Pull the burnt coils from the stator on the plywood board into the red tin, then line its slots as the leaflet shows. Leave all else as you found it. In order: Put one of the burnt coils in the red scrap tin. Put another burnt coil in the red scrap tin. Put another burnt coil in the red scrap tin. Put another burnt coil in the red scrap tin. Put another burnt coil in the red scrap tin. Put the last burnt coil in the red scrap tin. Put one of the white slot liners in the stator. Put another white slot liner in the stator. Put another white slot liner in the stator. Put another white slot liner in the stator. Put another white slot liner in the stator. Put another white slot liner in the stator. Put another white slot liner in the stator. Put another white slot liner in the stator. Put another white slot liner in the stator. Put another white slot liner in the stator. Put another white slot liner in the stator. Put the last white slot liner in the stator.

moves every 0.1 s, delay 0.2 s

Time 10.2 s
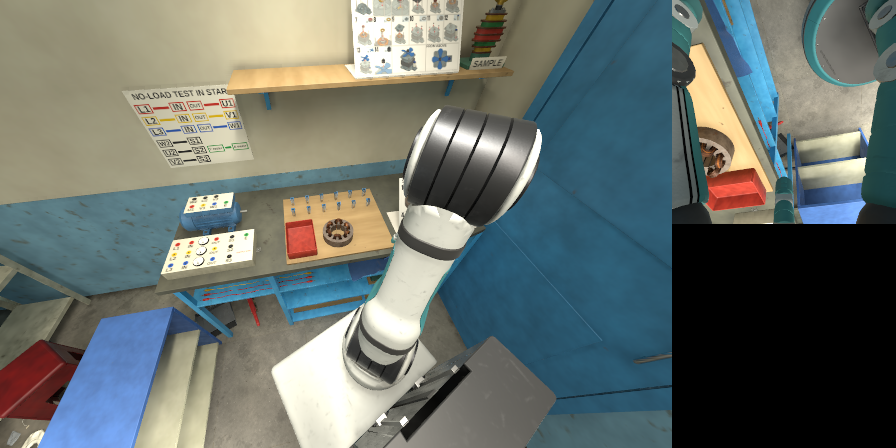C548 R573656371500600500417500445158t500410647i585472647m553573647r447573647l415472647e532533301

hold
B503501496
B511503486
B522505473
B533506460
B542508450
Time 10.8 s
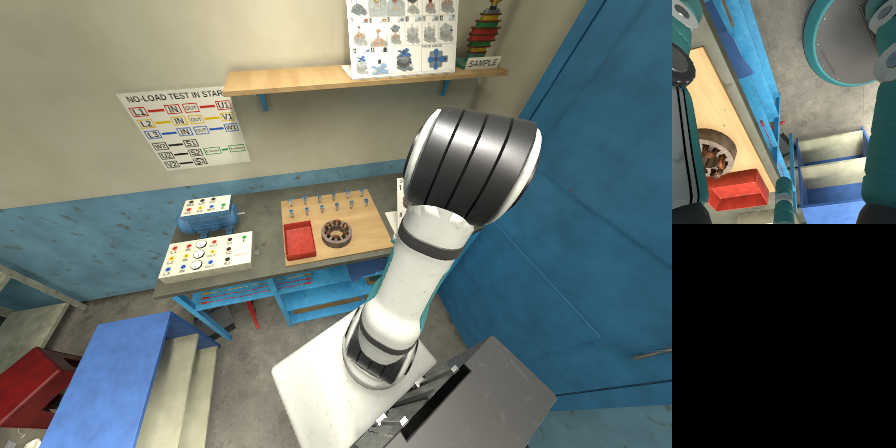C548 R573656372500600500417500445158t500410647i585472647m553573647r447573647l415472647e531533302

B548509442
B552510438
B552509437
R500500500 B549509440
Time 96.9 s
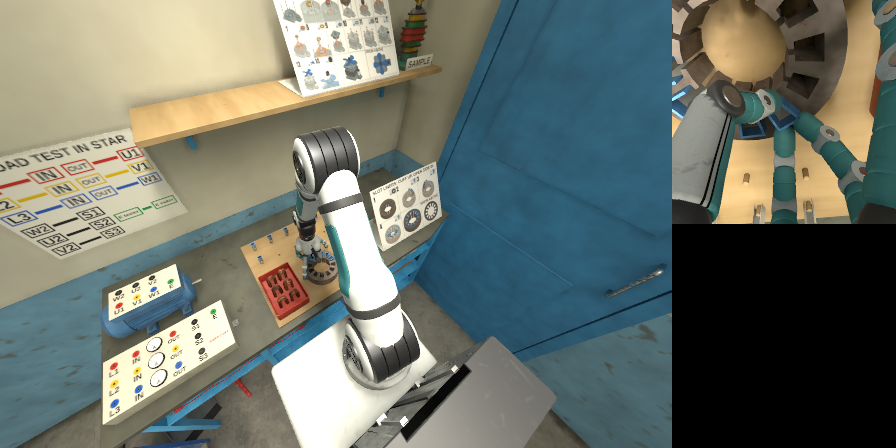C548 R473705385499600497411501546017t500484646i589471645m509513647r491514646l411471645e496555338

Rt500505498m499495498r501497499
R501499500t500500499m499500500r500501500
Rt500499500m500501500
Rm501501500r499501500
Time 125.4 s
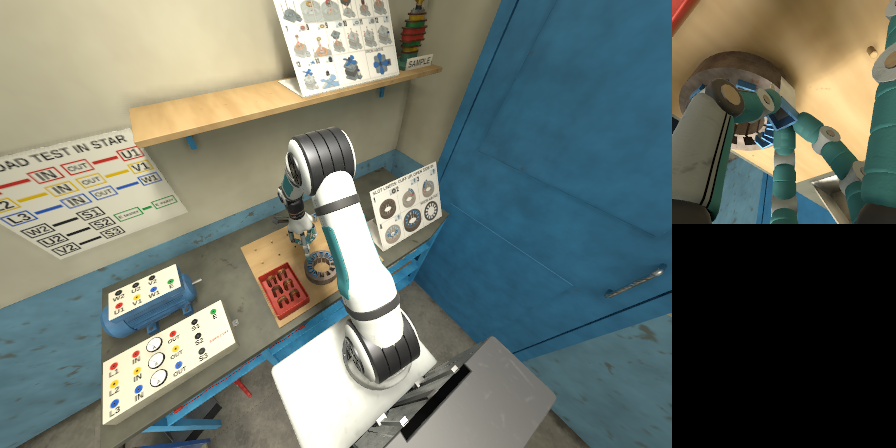C548 R471690394512599491593492537015t500483646i600467640m509513646r492512646l411471645e496554336

R527499472496543497500
R528499473496543498500t500511494i499500500m498493497r502492496
R528499473496543499500
R528500473496542500500
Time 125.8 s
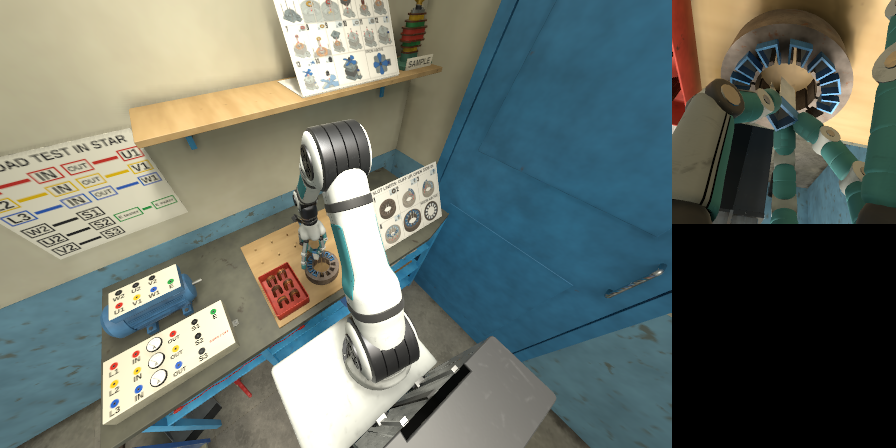C548 R481690384507598481598489482015t500483646i600467640m509513646r492512646l411471645e501551335

R527502474497540500500i496501502r501492496
R520508480497530500500i495502503
R512513488498517500500i494502503
R505510495499507500500i495502503
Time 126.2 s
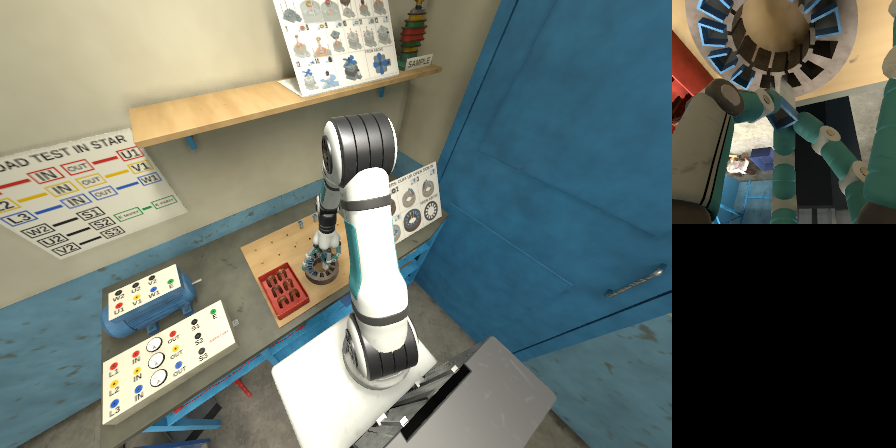C548 R492690373494597476570487430015t500483646i597468641m509513646r491512646l411471645e509546331

R502503498t500508496i496502502m500495498r500494498
Ri496502502
hold
hold
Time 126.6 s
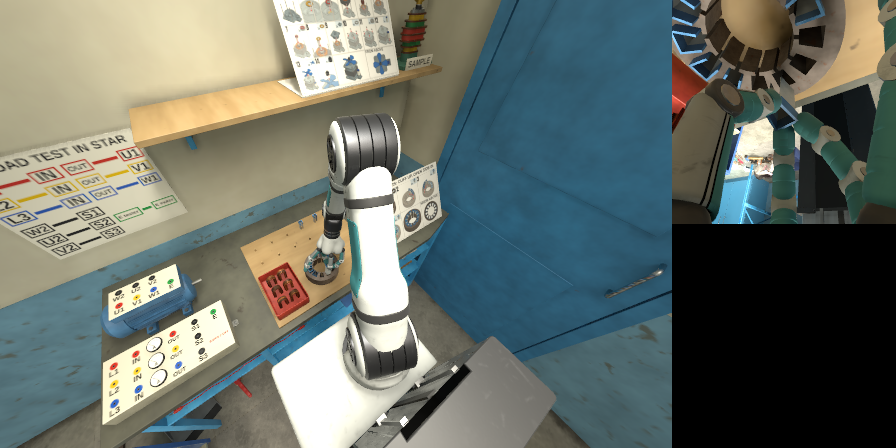C548 R493694370492597475563486423016t500483646i592470644m509513646r491512646l411471645e511547333

hold
R500499500
hold
R500500499
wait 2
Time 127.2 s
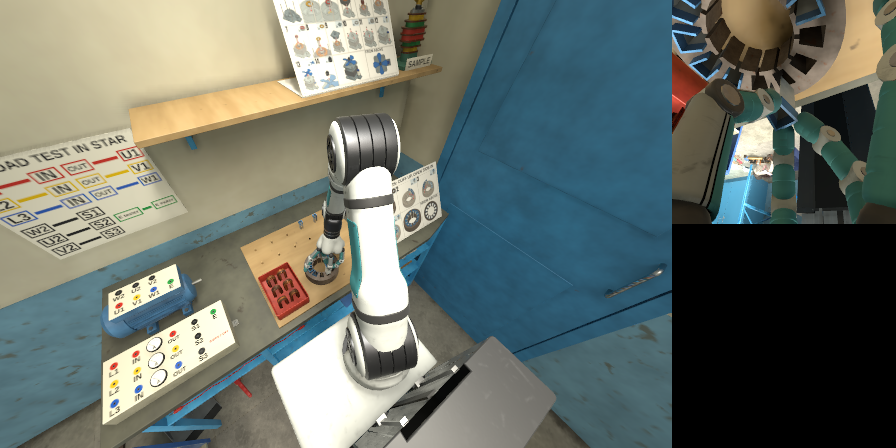C548 R493694371492597475563486423016t500483646i589471645m509513646r491512646l411471645e511547333

hold
R501502499500501501500
R502505500
R502505502500501501500
R502503504
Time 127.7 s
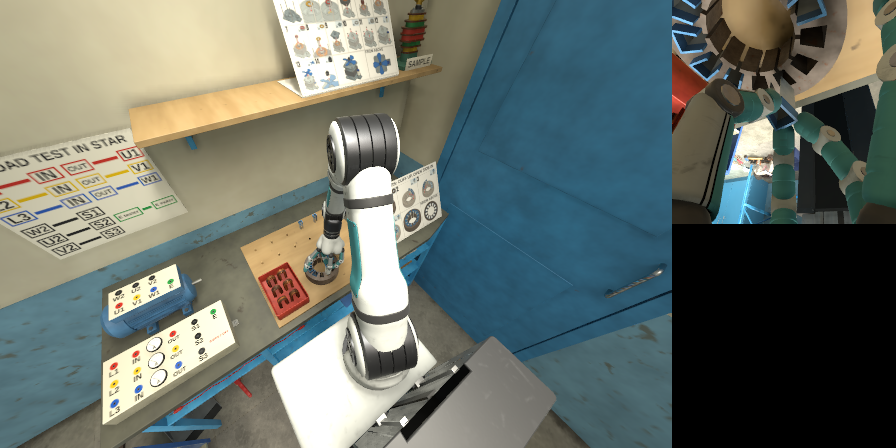C548 R493695370491597475562486423016t500483646i589471645m509513646r491512646l411471645e511548334

R501502501503500499500m501494498
R500503496506500498500
R498505492511500496500
R498506490515500495500
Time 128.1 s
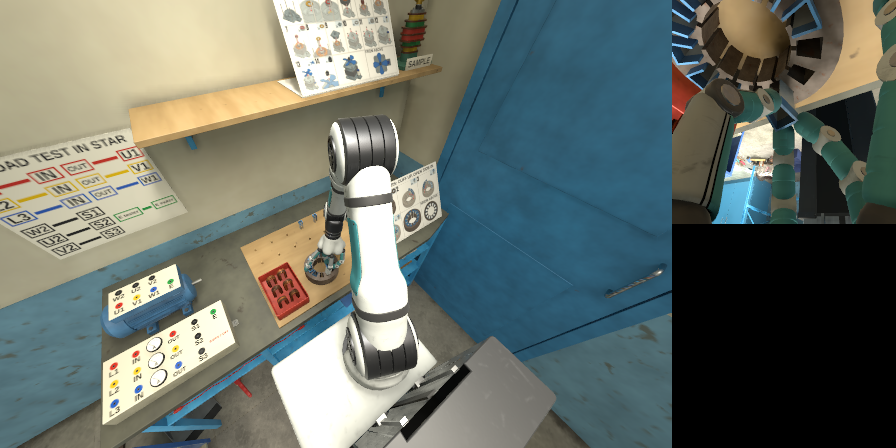C548 R494696371491597477562487423016t500483646i589471645m509513646r491512646l411471645e511548335

R497508491514500496500
R498510493511500497500
R500512497506500498500
R501511498
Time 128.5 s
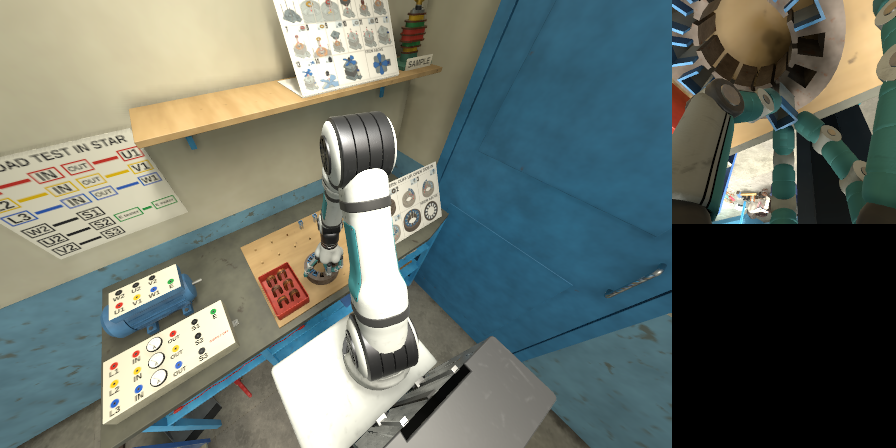C548 R493700369497600496561499421016t500483646i589471645m510513646r491512646l411471645e507545330

R501509500
R501506500
R501503499
hold
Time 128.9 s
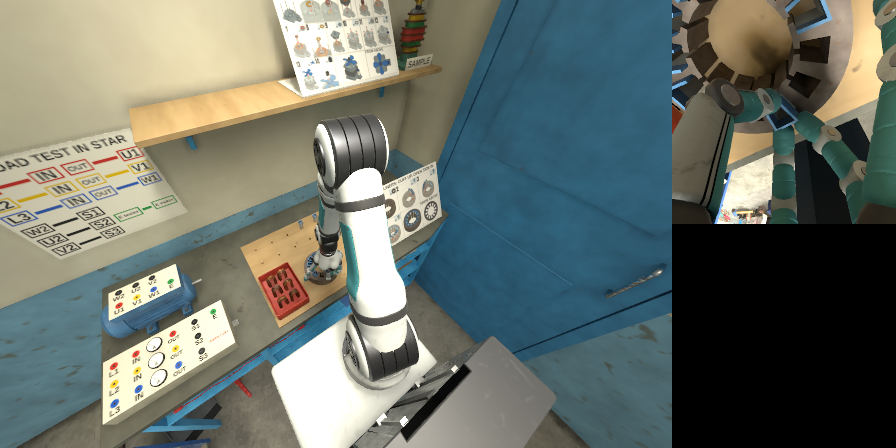C548 R492705368499600500561500421016t500483646i589471645m510513646r491512646l411471645e506548332

hold
Rt500505498m500497499r500497499
R501499499t500501500m499500500r499500500
Rt500499500m500501500
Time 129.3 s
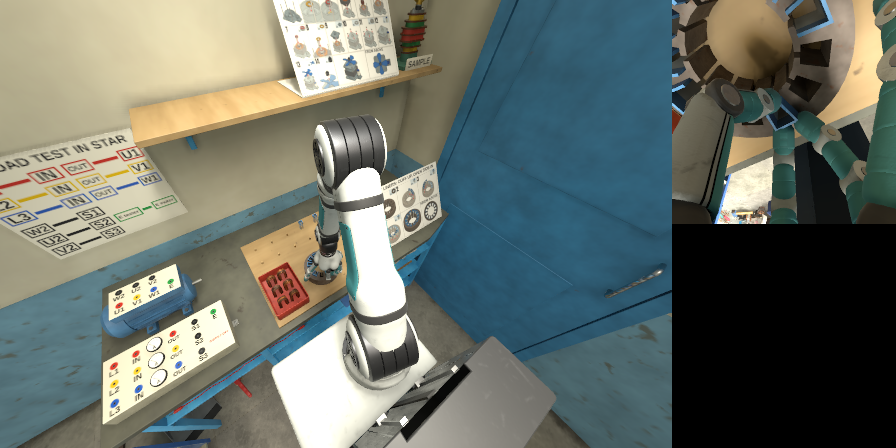C548 R492705368499600500561501421016t500482647i589471645m510513646r491512646l411471645e506548333

Rm501501500r499501500
Rt500499499r499501500
R501498499m502501500
R501492499t500495499i502499499m504504500r496505500l498500499
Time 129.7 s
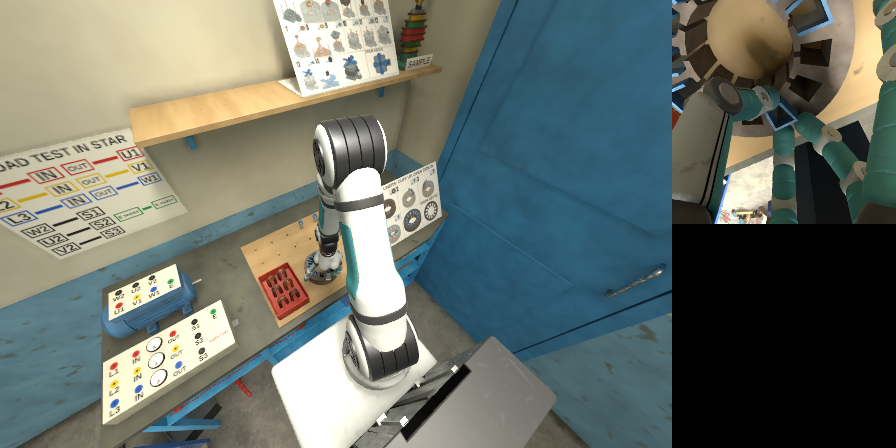C548 R493705368499600500561500421019t500481647i589471645m510514646r490513646l411471645e506548332

R500485501501498500500t500492500i512496493m505506500r495507500l488496494
R496478508501489500500t500493500i513495492l487496492
R492475516500479500500t500498500i515495490l487496492
R487481526500469500500i512496491l489496492
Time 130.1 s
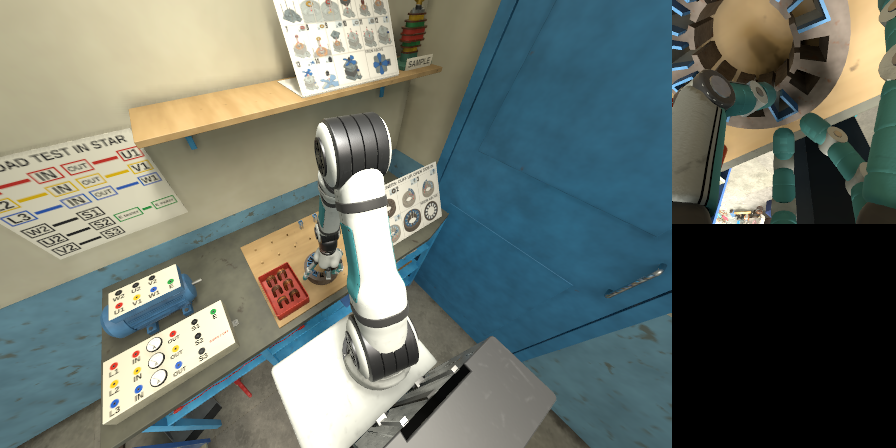C548 R492699369499600500567501425033t500474646i597469641m514519646r486519646l402468641e507545328

R485491531500462500500t500501500i509497493l490497492
R484498533500458500500i507498495l492497493
R484499534500458500500i505498496l496499496
R483499533500458500500l497499498
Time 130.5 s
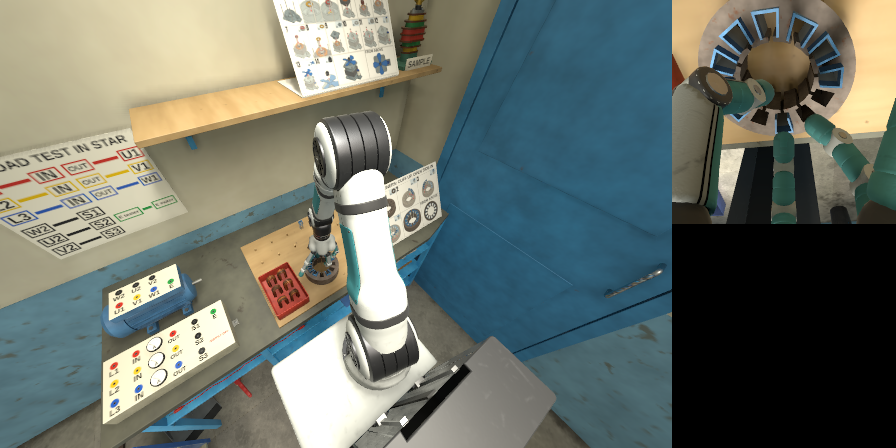C548 R485694382499600500595501469035t500474646i610464632m515520646r485520646l391465633e505546330

R483499533500458500500
R484499533501458500500l496499496
R484499533501458500500l498499498
R484499533500458500500
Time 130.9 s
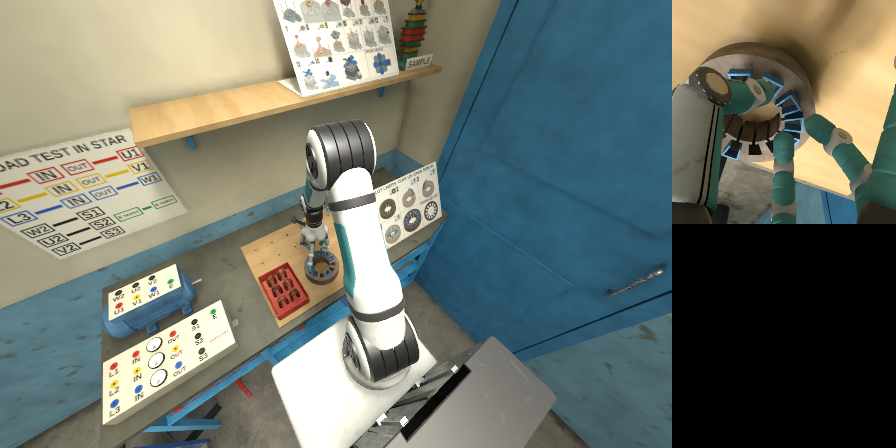C548 R478694396500600499595500531035t500474646i613463629m515520646r485520646l389464631e501552337

R484500533500458500500
R484500533501458501500
R483499533501458501500
R483499533501458500500
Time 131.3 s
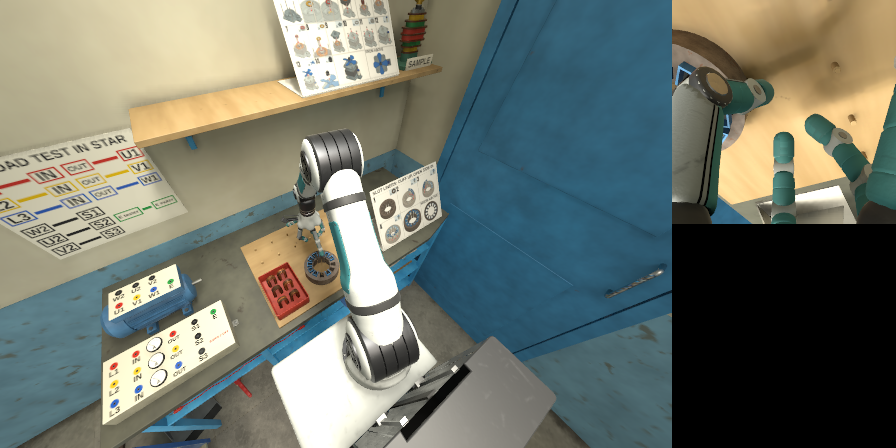C548 R471695411500600499559501581035t500474646i613463629m515520646r485520647l387463629e498560344

R484499533500457500500
R484499533500457501500
R484499533501458501500
R484502532501459500500
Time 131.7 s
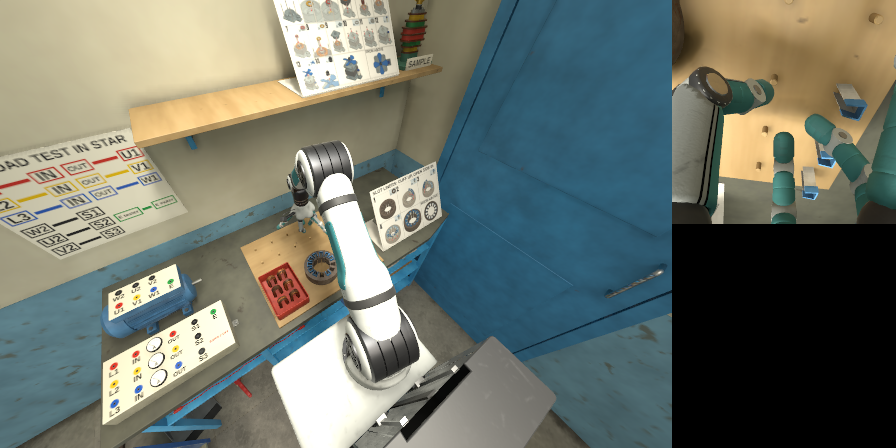C548 R464694423501600499507501600035t500474646i613463629m515520646r485520646l388463629e495567349

R485505529501462500500
R489511520500473501500
R495515511500485501500
R499511504501494500500
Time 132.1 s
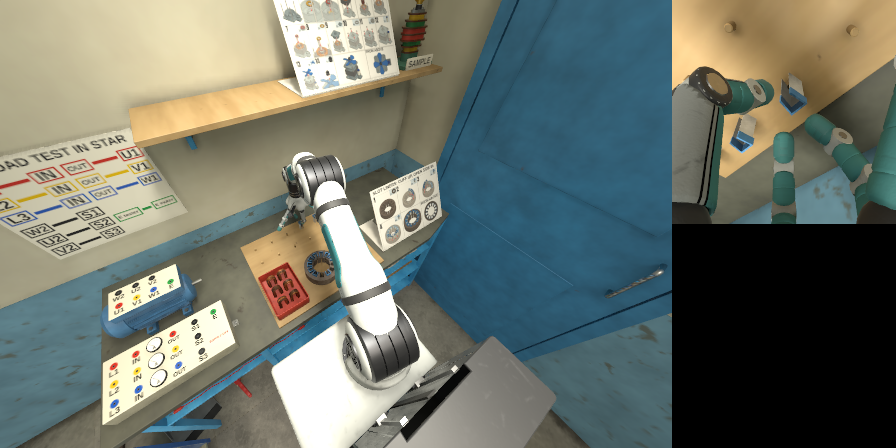C548 R457697437500600499449501586035t500474646i613463629m515520646r485520647l388463629e491582357

hold
hold
R501499499
R501501499t500501500m499499500r501499500
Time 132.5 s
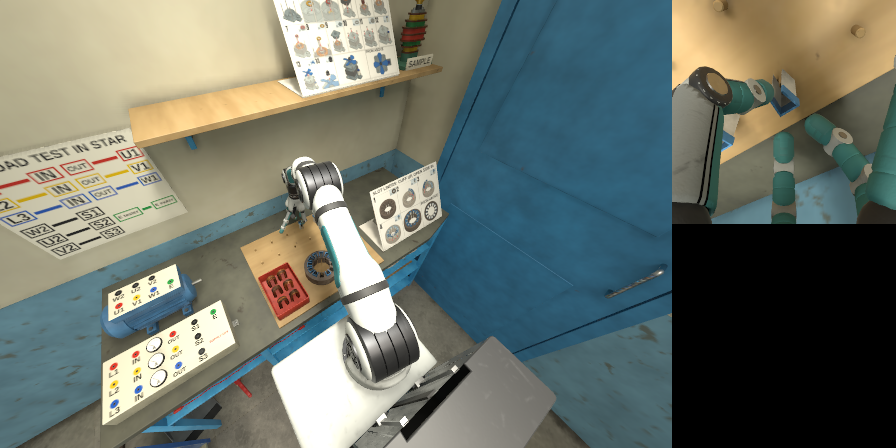C548 R457700438500600500445500583035t500474646i613463629m515520646r485520647l388463629e491585358

R501510500t500504500m497497500r503496500
R500517500500499501500t500504500
R500513500t500504500m497497500r503496500
R501504500t500504500m497496500r503496500
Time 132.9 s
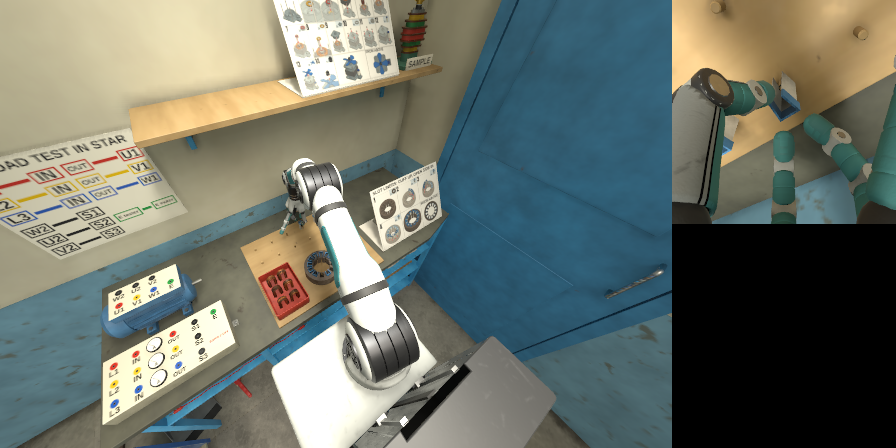C548 R456704439500600500444500583029t500477646i613463629m513518646r487518647l388463629e490587359

Rt500504500r503496500
R501499499t500504500m497496500r503496500
Rt500504500m497496500r503496500
Rt500499500m497496500r501499500
